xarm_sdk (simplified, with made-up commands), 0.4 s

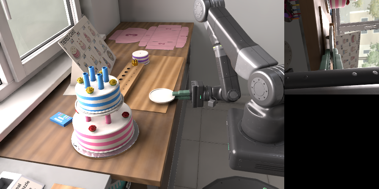R 390 -178 23, 98 18 -4, 4 1 100, 6. Base. Camera 282 734 612, 23 -81 -53, -97 -24 -6
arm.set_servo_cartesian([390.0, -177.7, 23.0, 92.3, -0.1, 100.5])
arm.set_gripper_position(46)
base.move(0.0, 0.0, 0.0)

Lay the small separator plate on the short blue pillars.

arm.set_servo_cartesian([403.0, -178.2, 76.1, 92.3, -0.2, 101.0])
arm.set_gripper_position(0)
